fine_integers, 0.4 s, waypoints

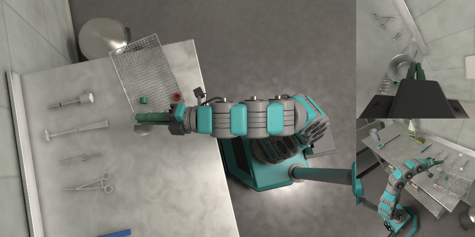R 553 -149 1049, 88 -26 -41, 21 -55 81, 4. Camera 475 -8 1924, -2 -14 -99, -98 21 -1
55297,-14935,104924,20061,8468,10934,434

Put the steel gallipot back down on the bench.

56593,-11283,104540,22515,6435,12322,0
